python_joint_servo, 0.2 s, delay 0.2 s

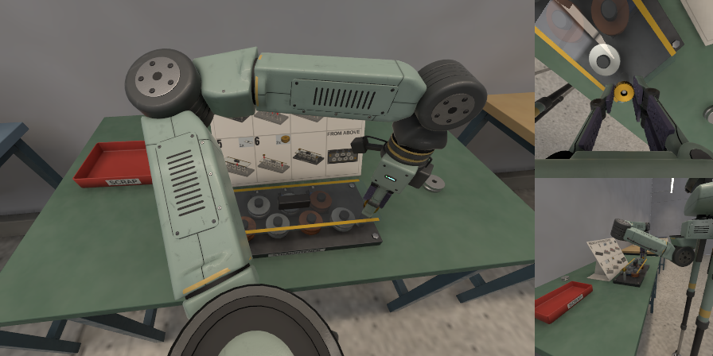R joints -21 113 73 124 62 91 -152, 475 -265 106, 0 1 -100, 71 -70 0, 28. Torso joints 619. Base. Head -7 49. Camera 234 -9 496, 66 -8 -75, -12 -99 0
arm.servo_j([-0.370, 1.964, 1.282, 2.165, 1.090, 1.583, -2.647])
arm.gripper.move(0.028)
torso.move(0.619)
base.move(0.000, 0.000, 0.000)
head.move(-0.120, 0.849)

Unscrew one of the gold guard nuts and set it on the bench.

arm.servo_j([-0.369, 1.959, 1.275, 2.168, 1.091, 1.585, -2.619])
arm.gripper.move(0.043)
